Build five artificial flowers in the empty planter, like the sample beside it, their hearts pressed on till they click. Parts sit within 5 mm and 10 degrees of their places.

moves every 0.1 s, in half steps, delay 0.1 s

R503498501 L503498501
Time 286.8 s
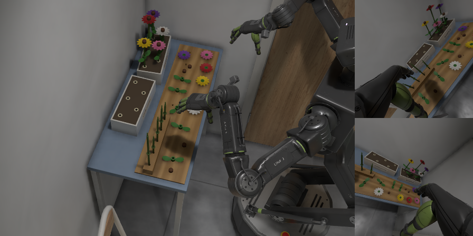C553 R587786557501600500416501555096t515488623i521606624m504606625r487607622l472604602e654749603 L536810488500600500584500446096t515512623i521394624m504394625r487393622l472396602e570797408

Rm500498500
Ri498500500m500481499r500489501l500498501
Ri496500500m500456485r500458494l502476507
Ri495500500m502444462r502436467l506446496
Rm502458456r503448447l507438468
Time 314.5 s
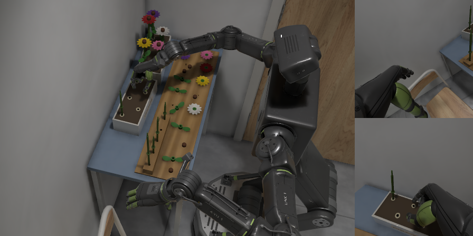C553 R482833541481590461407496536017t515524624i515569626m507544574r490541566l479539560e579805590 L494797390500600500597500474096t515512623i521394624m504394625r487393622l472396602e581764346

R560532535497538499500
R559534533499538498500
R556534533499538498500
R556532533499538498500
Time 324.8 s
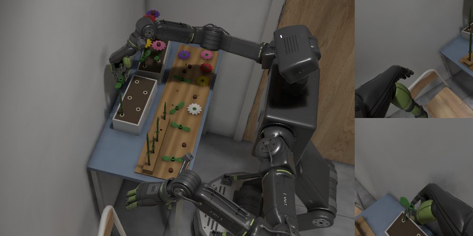C553 R463804526502590458400500495004t516533624i515559626m507544565r490542558l478542552e554788569 L494797391500600500597500474096t515512623i521394624m504394625r487393622l472396602e581764346

R498532485499500498500
R498530489t500508498
R500528496
R502524499
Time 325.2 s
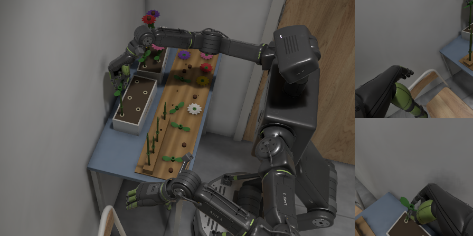C553 R462811523503590457400501495004t516532624i515559626m507544565r490542558l478542552e553792567 L494797390500600500597500474096t515512623i521394624m504394625r487393622l472396602e581764346

R503522501
R503522501
R503516501
R503510501
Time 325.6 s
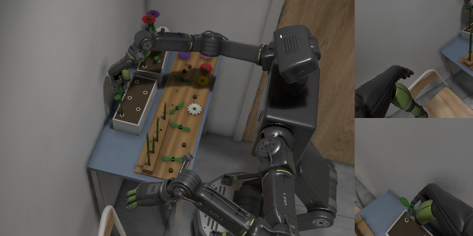C553 R462817522503590457400501495005t516532624i516559626m507544565r490542558l478542552e554795567 L494797391500600500597500474096t515512623i521394624m504394625r487393622l472396602e581764346

R503504501
hold
hold
R503514501e500502500
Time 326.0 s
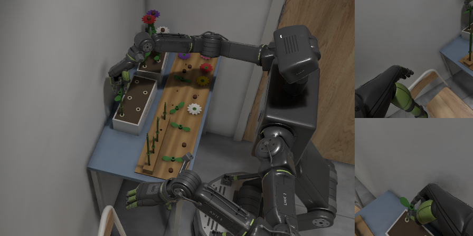C553 R462818522503590457400501495005t516532624i516559626m507544565r490542558l478542552e554796567 L494797391500600500597500474096t515512623i521394624m504394625r487393622l472396602e581764346

R501530502e506510501
R501544502
R503548501
R503552501
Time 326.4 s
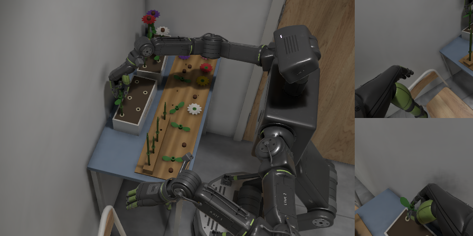C553 R461825522503590457400501495005t516532624i516559626m507544565r490542558l478542552e555798567 L494797391500600500597500474096t515512623i521394624m504394625r487393622l472396602e581764346

R503548501
R503542501
R503530501
R501518502
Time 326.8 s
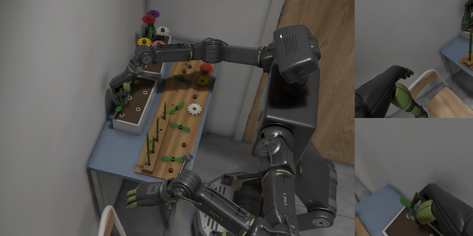C553 R461835522503590457400501495005t516532624i516559626m507544565r490542558l478542552e556803566 L494797391500600500597500474096t515512623i521394624m504394625r487393622l472396602e581764346

R501510502t499507499i501492498
R503504501t500502499i501497499
Rt500499500i500501500
Rt501497500i500504500
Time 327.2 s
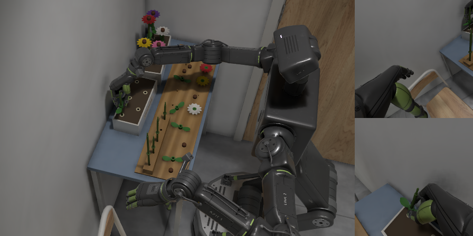C553 R461837522503590457400501495006t515531625i516559626m507544565r490542558l478542552e557805565 L494797391500600500597500474096t515512623i521394624m504394625r487393622l472396602e581764346

Rt501495500i499505500
Rt500491500i499512499m500499503r500498503l500499502
Rt499495500i499508499m500498504r500497504l501497503
Rt499499500i500504499m499499507r500499506l500499503
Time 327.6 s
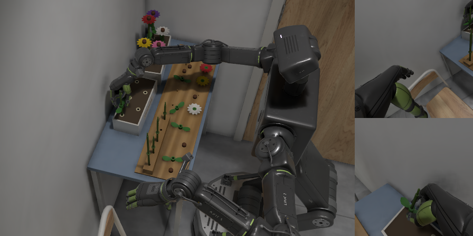C553 R461838522503590457400501495016t516524625i515568626m507544566r490541559l478541553e557805565 L494797391500600500597500474096t515512623i521394624m504394625r487393622l472396602e581764346

Rr500500505
Rm500501504l500500502
Ri500499500m500500502r500500502
Rm500500502r500500502
Rm500501502r500500501l500500502
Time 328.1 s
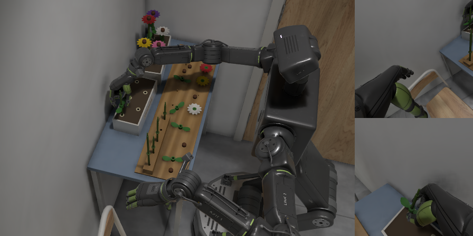C553 R461838522503590457400501495016t515525625i515569625m506543573r490540566l478539557e557805565 L494797391500600500597500474096t515512623i521394624m504394625r487393622l472396602e581764346

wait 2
R501480509l501500501
R502462518t500504500i500496500l501500501
R506452525t501511498i501490498m500500499r500500499l501500500
R512446530t500503500i500497500m499500500r500500501l500500501
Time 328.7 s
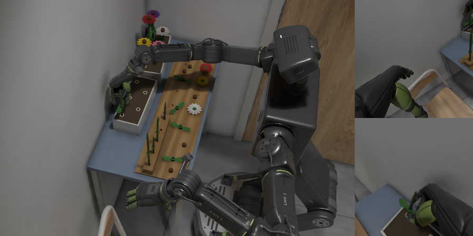C553 R461834524503590457400501495015t515526625i515568625m506544574r490540566l479539559e556803566 L494797391500600500597500474096t515512623i521394624m504394625r487393622l472396602e581764346

R528436537t501512497i501489497m500500499r500500499l500500499
R543430534500502500500t499497501i499503501m500500501r500500501l500500501e524476549
R558436506
R565450468500502500500
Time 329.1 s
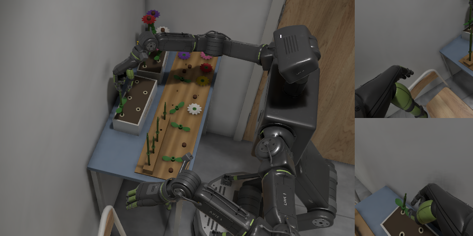C553 R466821530502590457400501496001t516535623i516559624m506544574r490540566l479539559e560799574 L494797391500600500597500474096t515512623i521394624m504394625r487393622l472396602e581764346

R559474432500502500500t500497500
R548498412500502500500
R540514403500502500500
R535520402
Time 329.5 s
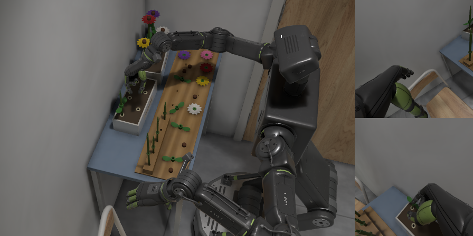C553 R478816518501591458400500497010t515529624i515565625m506544575r490540567l479539560e563799577 L494797390500600500597500474096t515512623i521394624m504394625r487393622l472396602e581764346

R532522401498502501500
R530522405
R531522407500502500500
R528522411500502500500e478512455
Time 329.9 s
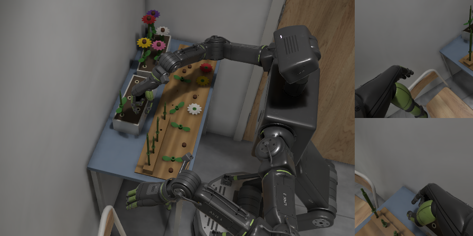C553 R485821497501590457400500499010t515529624i515565625m506544575r490540567l479539560e559804570 L494797391500600500597500474096t515512623i521394624m504394625r487393622l472396602e581764346

R526518422501502502500
R524512437501502502500
R522508453498502501500
R518504465
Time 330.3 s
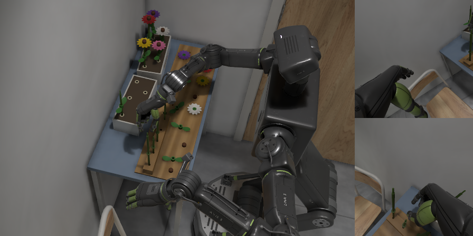C553 R491825478500591458400500501010t515529624i515565625m506544575r490540567l479539560e555807560 L494797390500600500597500474096t515512623i521394624m504394625r487393622l472396602e581764346

R514502474
R513500483500500500500
R508498490
R505498497
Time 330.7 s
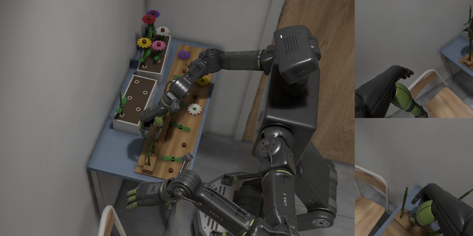C553 R493826473499590457400500501010t515529624i515565625m506544575r490540567l479539560e554808557 L494797391500600500597500474096t515512623i521394624m504394625r487393622l472396602e581764346

hold
R503498501
hold
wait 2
R494508494499500498500
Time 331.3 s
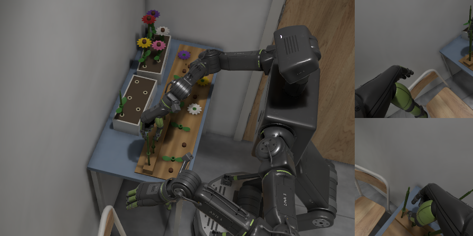C553 R493826473499590457400500501010t515529624i515565625m506544575r490540567l479539560e554808557 L494797391500600500597500474096t515512623i521394624m504394625r487393622l472396602e581764346

R487520487497500495500
R489530483
R494532483
R500530486
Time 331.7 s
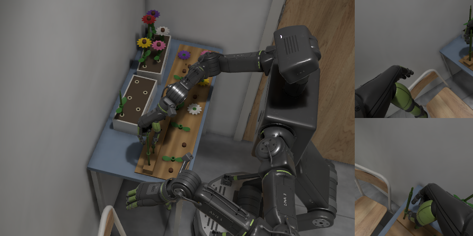C553 R491832469502590456400502501010t515529624i515565625m506544575r490540567l479539560e554811553 L494797390500600500597500474096t515512623i521394624m504394625r487393622l472396602e581764346

R503526486t500505500i500495500
R504518491
R502510496i501495500
Rt500504500i501495500
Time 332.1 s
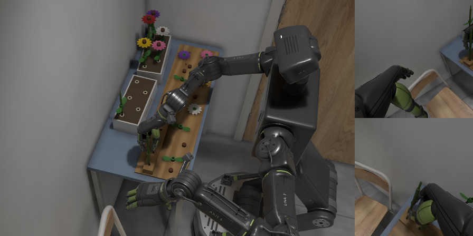C553 R491837467502590456400502501004t515533624i515561625m506544575r490540567l479539560e554813551 L494797391500600500597500474096t515512623i521394624m504394625r487393622l472396602e581764346

R503498501t500504500i501495500
Ri500495500
Rt500504500i500495500
Rt500502499i500497499m500500499r500500499
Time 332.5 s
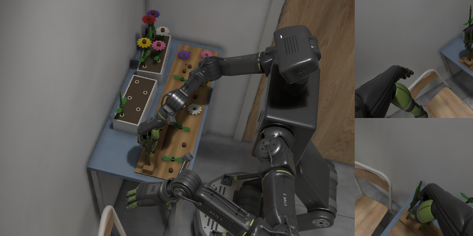C553 R491837467502590456400502501000t515536625i516556626m506544575r490540567l479539560e555813551 L494797391500600500597500474096t515512623i521394624m504394625r487393622l472396602e581764346

Rt500507498i501493497m500500497r500500497l500500498
Rt501509497i502492496
Rt501510497i502491497m500500497r500500497l501500497
R503496501m500500497r500500497
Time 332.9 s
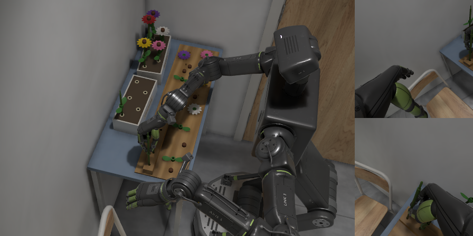C553 R491837467502590456400502501000t515537624i517555625m506544572r490540564l479539558e555813551 L494797390500600500597500474096t515512623i521394624m504394625r487393622l472396602e581764346

R501480502m500500497r500500497l501501498
R500460504m500500497r500500497l500500498
R499446510e487468506
R497442521m500500497r500500497l500500498
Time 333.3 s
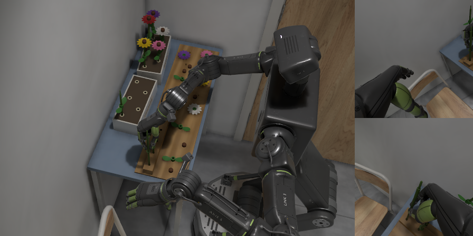C553 R491832467502590456400502501000t515537624i517555626m506544568r490540561l479540555e554812551 L494797391500600500597500474096t515512623i521394624m504394625r487393622l472396602e581764346

R487446551
R480456579m500500497r500501497l500501498
R476460596
R475464599t502509497m500500497l500501498
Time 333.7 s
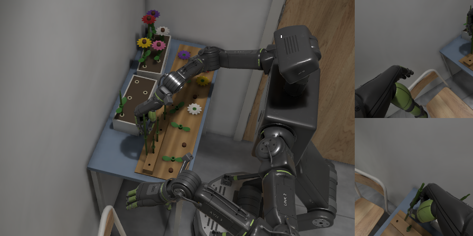C553 R487821479501590456400502501000t514537624i517555626m506544565r491541558l479540553e553805557 L494797390500600500597500474096t515512623i521394624m504394625r487393622l472396602e581764346

R474468600m500501498r499501499
R474472600
R475478602503500501500e519478545
R476482603t503508498r500502499l500501499e520478542
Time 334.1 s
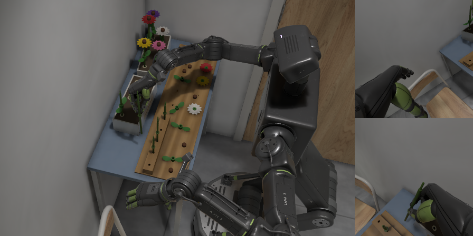C553 R481815501501590456400502501000t515537624i517555626m506545563r490541557l478541552e557802568 L494797391500600500597500474096t515512623i521394624m504394625r487393622l472396602e581764346

R474484604
R474488604
R475494602501500502500
R475496599
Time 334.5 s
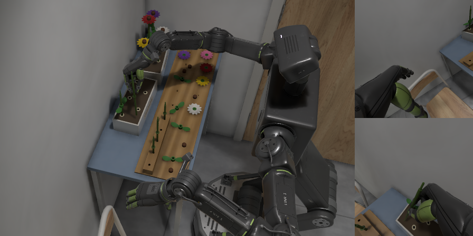C553 R475813523501590457400501501000t516537624i517555626m506545563r490543556l478542551e561798576 L494797391500600500597500474096t515512623i521394624m504394625r487393622l472396602e581764346

R478502585
R483506570
R487508554501500502500
R491506541
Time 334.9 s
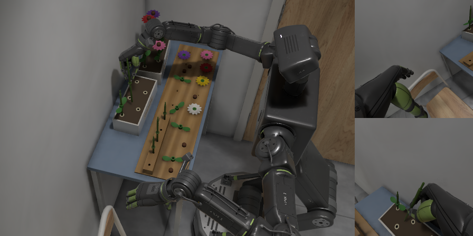C553 R470814540500590457400500501000t516537624i517555626m506545563r490543556l478542551e563796579 L494797391500600500597500474096t515512623i521394624m504394625r487393622l472396602e581764346

R495506529
R497504521
R500502514
R501500509
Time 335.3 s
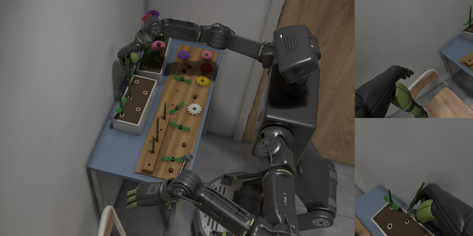C553 R468815546499591458400500501000t516537624i517555626m506545563r490543556l478542551e564796580 L494797391500600500597500474096t515512623i521394624m504394625r487393622l472396602e582764346

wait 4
R503498501
hold
hold
R498504508
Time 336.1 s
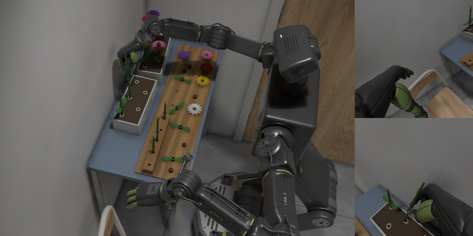C553 R468815546499591458400500501000t516537624i517555626m506545563r490543556l478542551e564796580 L494797391500600500597500474096t515512623i521394624m504394625r487393622l472396602e582764346

R494510516
R497512514
R500510504
R503508501
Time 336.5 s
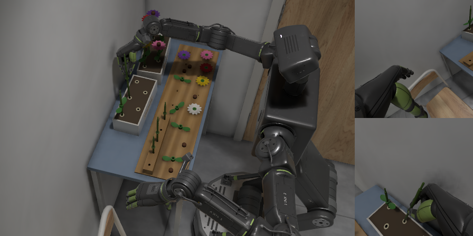C553 R467817548499591458400500501000t516537624i517555626m506545563r490543556l478542551e563796579 L494797391500600500597500474096t515512623i521394624m504394625r487393622l472396602e582764346

R503506501
R503508501
R503508501
hold
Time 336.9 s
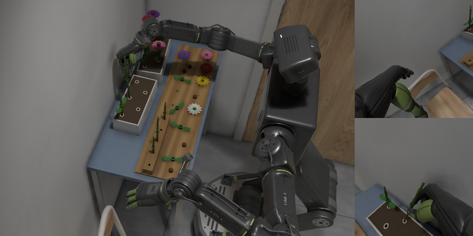C553 R467819548499591458400500501000t516537624i517555626m506545563r490543556l478542551e564798579 L494797391500600500597500474096t515512623i521394624m504394625r487393622l472396602e582764346

hold
hold
R508512497502500503500
R512526492506500506500
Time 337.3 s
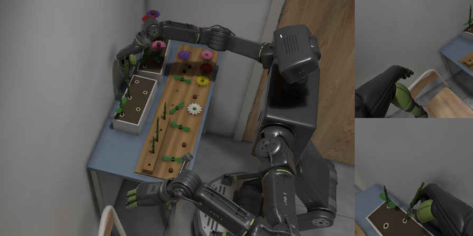C553 R467820548499591458400499502000t516537624i517555626m506545563r490543556l478542551e564798579 L494797391500600500597500474096t515512623i521394624m504394625r487393622l472396602e582764346

R512534492506500506500
R508530495505500504500
R505522497
R503512501501500502500t501507498i500494498
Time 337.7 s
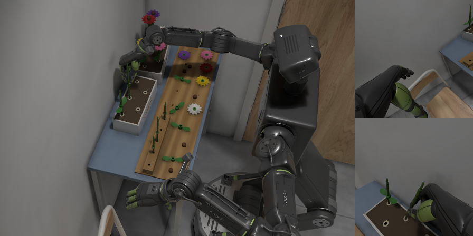C553 R469827546496592462400496501000t516537624i517555626m506545563r490543556l478542551e567802580 L494797391500600500597500474096t515512623i521394624m504394625r487393622l472396602e582764346

R503504501t500502499i500498499e503496505
Rt500499500i500501500e500494504
Rt500497500i500503500
Rt500495500i500505500
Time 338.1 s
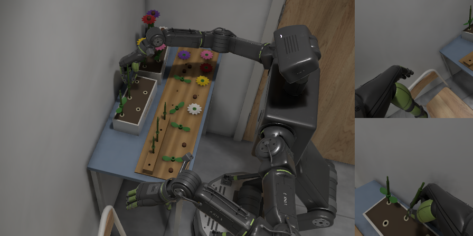C553 R469829546495592462400496501000t515536624i517556626m506545563r490543556l478542551e567802581 L494797391500600500597500474096t515512623i521394624m504394625r487393622l472396602e581764346

Rt500492500i499509500m500498503r500498504l500498503
Rt500495500i499507500m500499503r500499503
Rm500499508r500498507l501498506
Ri499501500r500500504l501499503
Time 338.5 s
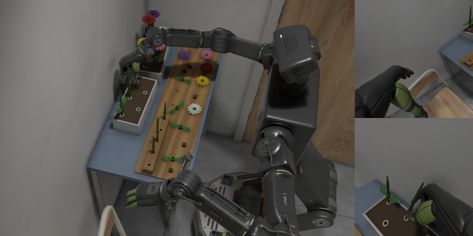C553 R468829546496592462400496501010t515529624i516564626m506544566r490542559l478540553e567802581 L494797391500600500597500474096t515512623i521394624m504394625r487393622l472396602e581764346

Rm500500504r500500504
Rm500500502r500500502l500500502
Rm500500502r500500502
Rr500500502
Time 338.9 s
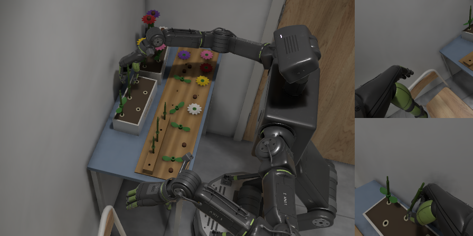C553 R469829546496592462400496501010t515529624i515565626m507543571r490541564l478539557e567803581 L494797391500600500597500474096t515512623i521394624m504394625r487393622l472396602e581764346

Rm500500502l500500502
Rr500499501
R502496503t500495500i500504500r500499501
R504480510l501500501
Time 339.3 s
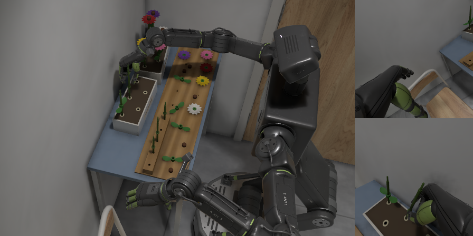C553 R469829546496592462400496501010t515529624i515565626m507543574r490541565l478539559e567802581 L494797391500600500597500474096t515512623i521394624m504394625r487393622l472396602e581764346

R504464517
R506452520
R507448522
R519446526
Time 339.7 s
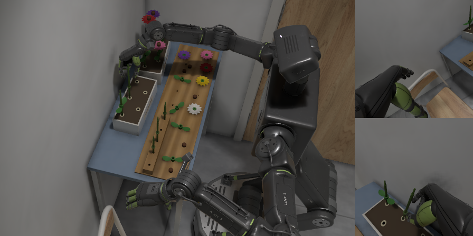C553 R469821550495592462400496501017t515524624i515569626m507543574r490540566l479539560e567800582 L494797391500600500597500474096t515512623i521394624m504394625r487393622l472396602e581764346

R539458527
R564494519502504499500
R582534509503510498500
R588558501505512497500
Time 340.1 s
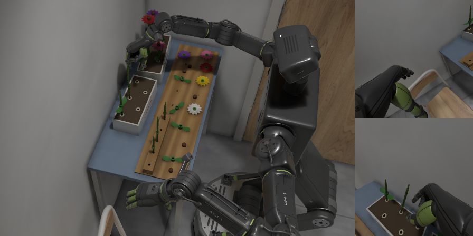C553 R479817554495593463400496504017t515524624i515569626m507543574r490540566l479539560e573798588 L494797391500600500597500474096t515512623i521394624m504394625r487393622l472396602e581764346

R583566497505510497500
R577570491505510497500
R576572489505510497500
R576574489503510498500e565516520
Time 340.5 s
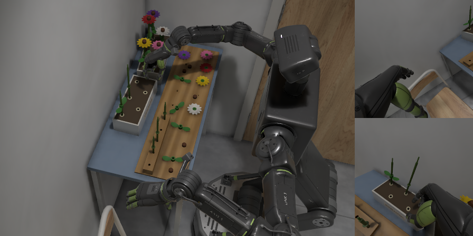C553 R496832553494594468401498512017t515524624i515569626m507543574r490540566l479539560e589805596 L494797391500600500597500474096t515512623i521394624m504394625r487393622l472396602e581764346

R575574490503510498500
R573572489505510497500
R568570488505510497500
R559562488503508498500
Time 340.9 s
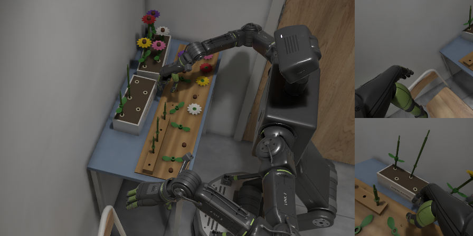C553 R511848550493596472402499520017t515524624i515569626m507543574r490540566l479539560e603809599 L494797391500600500597500474096t515512623i521394624m504394625r487393622l472396602e581765346

R548550490502506499500
R539538494502506499500
R530528495502504499500
R522520498502502499500
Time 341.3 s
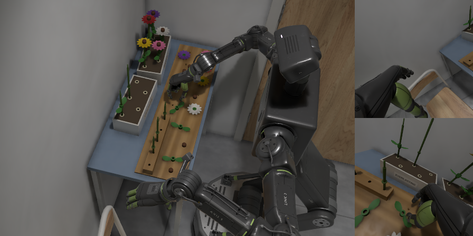C553 R522859548493596474403500525017t515524624i515569626m507543574r490540566l479539560e612812599 L495797391500600500597500474096t515512623i521394624m504394625r487393622l472396602e581765346

R516512499502502499500
R512506500
R506502501
hold
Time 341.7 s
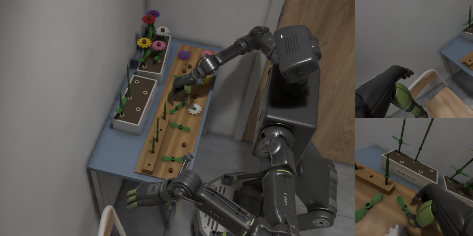C553 R524861548493596475403500526017t515524624i515569626m507543574r490540566l479539560e613813599 L495797391500600500597500474096t515512623i521394624m504394625r487393622l472396602e581764346

R501500502
hold
hold
hold
hold
hold
R500500500
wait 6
R495510492
R489524483500498500500
